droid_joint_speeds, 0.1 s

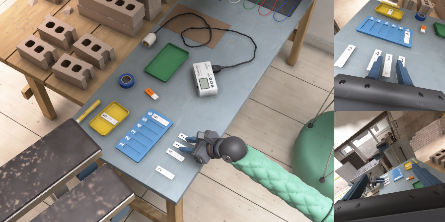R joints -8 82 20 133 62 -21 -133, 671 -387 317, 86 51 -7, 47 -83 -30, 110. L joints 59 35 -60 98 -117 48 3, 911 14 39, 52 -64 -56, -78 -63 0, 35. Torso joints 547. Camera 1200 737 1424, -17 -53 -83, -94 34 -3

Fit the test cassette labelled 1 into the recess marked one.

[0.00, 0.00, -0.01, 0.00, -0.01, 0.00, 0.01, 0.00, -0.03, -0.05, -0.02, -0.06, -0.04, -0.04, -0.01, 0.76, 0.000]
